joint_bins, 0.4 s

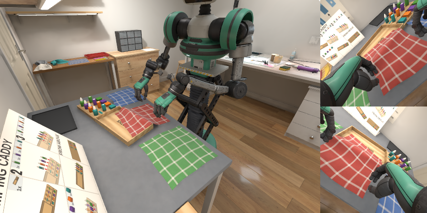R joints -2 29 -24 128 3 -76 39, 397 -148 55, 1 4 -100, 100 -2 1, 13, tips 15 32 124, 23 61 125, 6 61 125, -10 40 66, -22 39 59. L joints 5 13 -25 118 7 -75 15, 431 66 57, 0 -5 -100, -96 29 -1, 13, tips 15 -33 124, 23 -61 125, 6 -61 125, -10 -40 66, -22 -39 60. Torso joints 298. Base. Camera 882 557 512, -57 -63 -52, -74 68 -2

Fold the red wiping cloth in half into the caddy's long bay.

131 124 123 126 123 126 129 36 128 128 128 128 128 128 128 128 128 128 128 128 128 128 128 128 127 126 127 126 129 129 34 128 128 128 128 128 128 128 128 128 128 128 128 128 128 128 128 128 128 128
